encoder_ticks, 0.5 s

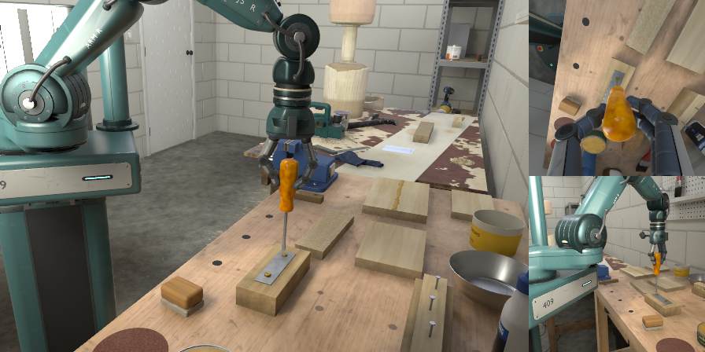R joints -23 -51 32 87 0 60 4, 293 412 184, 0 0 -100, 35 94 0, 19, tips 0 -17 121, 10 18 123, -10 15 123. Torso joints 746. Camera 890 146 417, -88 33 -33, 34 94 3
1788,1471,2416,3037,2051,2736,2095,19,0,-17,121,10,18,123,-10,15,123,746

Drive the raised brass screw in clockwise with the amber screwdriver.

1829,1421,2439,2997,2050,2753,1354,4,0,7,110,10,-4,113,-10,-2,115,746
